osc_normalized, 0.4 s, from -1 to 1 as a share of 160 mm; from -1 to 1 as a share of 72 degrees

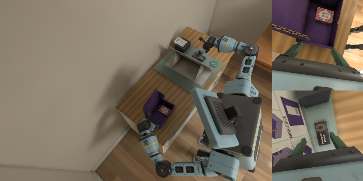R 400 -689 111, 33 -11 -94, -32 -95 0, 81. L 561 102 107, -9 -45 -89, -98 19 0, 100. Base. Camera 307 429 1562, 31 -34 -89, -90 -41 -16

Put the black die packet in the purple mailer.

[0.000, -0.058, -0.217, 0.000, 0.000, 0.000, -0.46, 0.000, 0.000, 0.000, 0.000, 0.000, 0.000, -0.81, 0.000, 0.000, 0.000]
